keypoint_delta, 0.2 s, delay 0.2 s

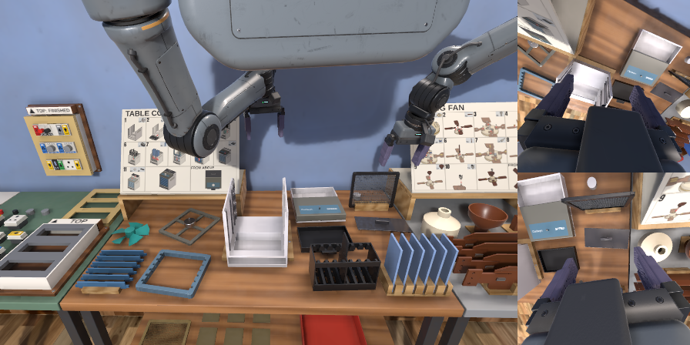R 409 362 791, -7 97 25, 100 6 8, 94. L 10 303 894, 0 100 0, 99 0 17, 94. Base. Camera 608, -1 44 90, 100 3 0

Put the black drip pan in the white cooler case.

R436555452509498523510495505 L500500500 B500500500
